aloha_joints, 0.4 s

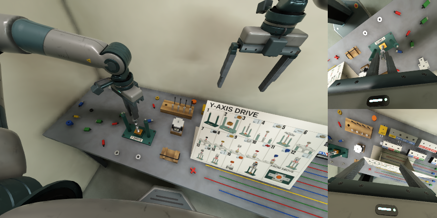R joints 110 43 -83 116 -68 102 -104, 498 -200 1129, 0 0 -100, 0 -100 0, 128. L joints 111 45 -109 134 -82 77 54, 435 194 964, -1 0 -100, 53 85 0, 21. Torso joints 676. Base. Head 9 50. Camera 131 12 1397, 63 10 -77, 15 -99 0
[1.937, 0.782, -1.911, 2.344, -1.433, 1.341, 0.938, 0.16, 1.917, 0.755, -1.449, 2.019, -1.182, 1.776, -1.821, 1.00, 0.676, 0.000, 0.000, 0.000, 0.151, 0.872]

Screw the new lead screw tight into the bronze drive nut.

[1.940, 0.782, -1.912, 2.350, -1.440, 1.340, 0.986, 0.00, 1.917, 0.756, -1.449, 2.019, -1.182, 1.776, -1.821, 1.00, 0.676, 0.000, 0.000, 0.000, 0.151, 0.870]
